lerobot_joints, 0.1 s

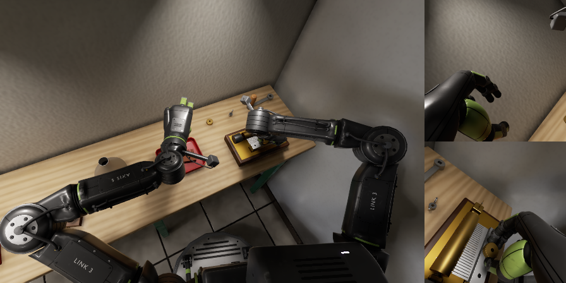R joints 122 19 -116 96 95 -103 141, 484 -149 89, 1 -1 -100, 28 -96 1, 20, tips 15 29 124, 24 65 125, 6 63 125, -10 42 56, -22 42 51. L joints 114 56 -97 130 33 -65 80, 519 146 212, 64 -9 -76, -75 16 -65, 42, tips 15 -19 124, 24 -75 126, 6 -75 125, -10 -40 66, -22 -39 59. Torso joints 247. Base. Camera 111 175 799, 47 -15 -87, -12 -99 10
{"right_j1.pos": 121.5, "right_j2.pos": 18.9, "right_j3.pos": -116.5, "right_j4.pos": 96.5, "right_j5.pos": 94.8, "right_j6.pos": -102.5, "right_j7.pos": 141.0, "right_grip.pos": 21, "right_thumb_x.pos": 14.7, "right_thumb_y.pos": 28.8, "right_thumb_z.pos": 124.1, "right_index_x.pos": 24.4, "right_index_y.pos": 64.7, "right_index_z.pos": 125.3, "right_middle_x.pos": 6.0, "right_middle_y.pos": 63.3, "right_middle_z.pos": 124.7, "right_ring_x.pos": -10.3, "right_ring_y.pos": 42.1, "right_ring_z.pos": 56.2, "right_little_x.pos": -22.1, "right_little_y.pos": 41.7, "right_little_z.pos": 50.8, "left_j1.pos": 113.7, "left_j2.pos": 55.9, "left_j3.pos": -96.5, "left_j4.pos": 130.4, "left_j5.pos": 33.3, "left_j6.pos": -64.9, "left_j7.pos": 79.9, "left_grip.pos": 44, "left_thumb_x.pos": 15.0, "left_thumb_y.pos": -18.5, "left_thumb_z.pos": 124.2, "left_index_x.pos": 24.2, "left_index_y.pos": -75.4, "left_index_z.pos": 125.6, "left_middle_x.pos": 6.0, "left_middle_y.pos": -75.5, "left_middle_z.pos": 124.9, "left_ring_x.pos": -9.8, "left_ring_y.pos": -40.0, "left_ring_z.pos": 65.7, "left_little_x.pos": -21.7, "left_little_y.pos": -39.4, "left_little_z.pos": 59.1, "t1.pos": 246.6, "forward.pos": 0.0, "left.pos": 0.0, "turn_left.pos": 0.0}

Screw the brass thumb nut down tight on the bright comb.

{"right_j1.pos": 122.3, "right_j2.pos": 12.8, "right_j3.pos": -122.7, "right_j4.pos": 85.0, "right_j5.pos": 108.5, "right_j6.pos": -105.0, "right_j7.pos": 153.7, "right_grip.pos": 5, "right_thumb_x.pos": 16.6, "right_thumb_y.pos": 40.8, "right_thumb_z.pos": 120.8, "right_index_x.pos": 22.8, "right_index_y.pos": 57.1, "right_index_z.pos": 123.0, "right_middle_x.pos": 5.9, "right_middle_y.pos": 58.4, "right_middle_z.pos": 122.6, "right_ring_x.pos": -10.2, "right_ring_y.pos": 42.0, "right_ring_z.pos": 56.4, "right_little_x.pos": -21.8, "right_little_y.pos": 41.6, "right_little_z.pos": 50.5, "left_j1.pos": 113.6, "left_j2.pos": 55.9, "left_j3.pos": -96.6, "left_j4.pos": 130.4, "left_j5.pos": 33.2, "left_j6.pos": -64.9, "left_j7.pos": 80.0, "left_grip.pos": 44, "left_thumb_x.pos": 14.8, "left_thumb_y.pos": -18.6, "left_thumb_z.pos": 124.2, "left_index_x.pos": 24.2, "left_index_y.pos": -75.9, "left_index_z.pos": 125.4, "left_middle_x.pos": 6.0, "left_middle_y.pos": -75.6, "left_middle_z.pos": 124.9, "left_ring_x.pos": -9.8, "left_ring_y.pos": -40.0, "left_ring_z.pos": 65.8, "left_little_x.pos": -21.5, "left_little_y.pos": -39.4, "left_little_z.pos": 59.1, "t1.pos": 247.1, "forward.pos": -0.1, "left.pos": 0.0, "turn_left.pos": 0.0}
